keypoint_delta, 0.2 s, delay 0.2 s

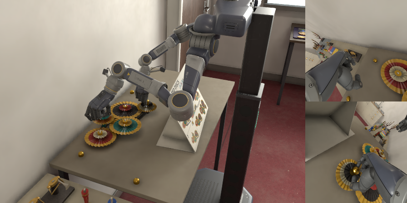R -37 872 1480, 0 100 0, -9 0 -100, 19, tips 17 23 107, 17 71 107, 7 44 74, -10 41 65, -22 39 60. L -228 732 1101, 1 100 0, 83 0 56, 19, tips 16 -23 107, 17 -71 108, 6 -43 74, -10 -40 66, -21 -39 59. Base. Camera 1735, 0 50 86, 100 0 0

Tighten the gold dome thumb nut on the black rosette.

R501500500501499493501499507t500502500i501491500m500499499r500500501l501501500 L500500500t500500500i500499500m500499499r500500500l501500499 B500500500
